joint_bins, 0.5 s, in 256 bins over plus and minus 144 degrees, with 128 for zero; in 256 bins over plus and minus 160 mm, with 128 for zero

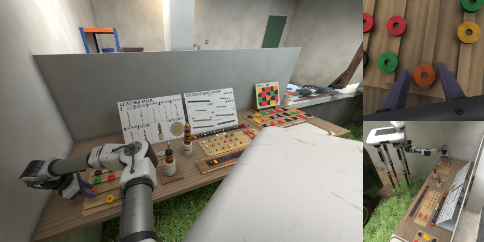R joints 45 97 -104 89 -99 99 143, 781 -124 811, -9 -46 -88, -98 18 1, 44. Torso joints 576. Base. Head -51 30. Camera 227 -70 1392, 55 -67 -50, -77 -63 0

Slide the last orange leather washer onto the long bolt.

128 128 128 128 128 128 128 64 128 128 128 128 128 128
